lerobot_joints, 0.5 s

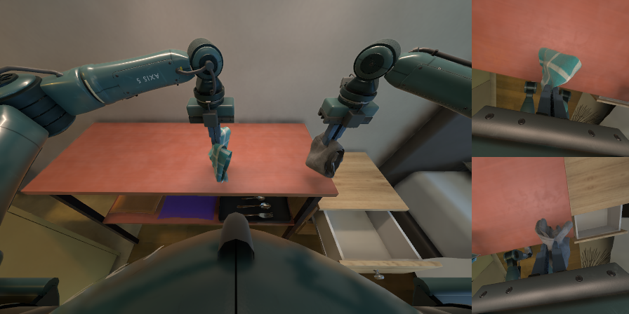R joints 94 56 -85 102 94 -97 47, 459 -274 962, 0 1 -100, -1 -100 -1, 8. L joints 93 24 -84 93 -86 96 -110, 462 58 962, 0 -1 -100, 0 -100 1, 3. Torso joints 339. Base. Head 0 47. Camera 109 -1 1267, 68 0 -73, 0 -100 0
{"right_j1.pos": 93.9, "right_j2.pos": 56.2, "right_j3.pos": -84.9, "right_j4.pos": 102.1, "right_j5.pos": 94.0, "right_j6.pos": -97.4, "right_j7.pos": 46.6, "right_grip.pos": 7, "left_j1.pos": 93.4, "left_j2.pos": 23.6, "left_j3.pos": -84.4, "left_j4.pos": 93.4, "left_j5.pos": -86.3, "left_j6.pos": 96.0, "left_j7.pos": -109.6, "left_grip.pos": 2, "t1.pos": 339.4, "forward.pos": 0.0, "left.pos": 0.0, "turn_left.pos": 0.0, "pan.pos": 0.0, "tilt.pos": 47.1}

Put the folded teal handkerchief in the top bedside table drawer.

{"right_j1.pos": 93.9, "right_j2.pos": 56.4, "right_j3.pos": -84.8, "right_j4.pos": 102.2, "right_j5.pos": 94.1, "right_j6.pos": -97.4, "right_j7.pos": 46.6, "right_grip.pos": 6, "left_j1.pos": 93.5, "left_j2.pos": 23.5, "left_j3.pos": -84.4, "left_j4.pos": 93.5, "left_j5.pos": -86.3, "left_j6.pos": 96.1, "left_j7.pos": -109.5, "left_grip.pos": 4, "t1.pos": 339.4, "forward.pos": -23.5, "left.pos": -89.1, "turn_left.pos": 0.0, "pan.pos": 0.0, "tilt.pos": 47.1}
